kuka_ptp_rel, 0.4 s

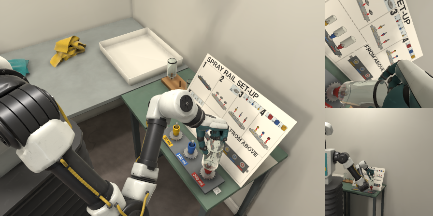R joints 1 34 124 -2 -99 21, 381 -440 965, -17 -38 -91, 92 -38 -1, 33, tips 14 14 124, 15 80 125, 7 45 63, -10 43 56, -22 42 51. Torso joints 378. Base. Camera -96 -582 1631, 56 40 -72, 58 -81 0

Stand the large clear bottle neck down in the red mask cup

PTP_REL {A1 0.62, A2 0.41, A3 0.50, A4 0.51, A5 -1.00, A6 -0.10}
GRIP(46.5)
SET_thumb({thumb_x 0.0, thumb_y -9.7, thumb_z 0.1})
SET_index({index_x -0.2, index_y 8.8, index_z 0.0})
SET_middle({middle_x 0.0, middle_y -0.2, middle_z 6.4})
SET_ring({ring_x 0.5, ring_y -2.2, ring_z 4.0})
SET_little({little_x 0.2, little_y -2.1, little_z 3.7})
